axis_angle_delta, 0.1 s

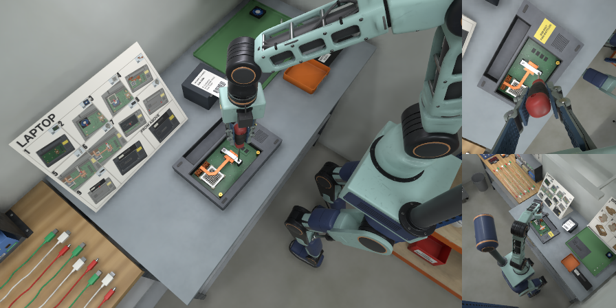R 402 239 185, 0 0 -100, -68 -73 0, 31. Base. Camera 179 574 884, 27 -36 -89, -79 -61 0

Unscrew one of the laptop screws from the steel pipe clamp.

position: 0.0 -0.1 -0.2; rotation: 0.00 0.00 1.00 29.5; gripper: 0.1
base: 0.0 0.0 0.0
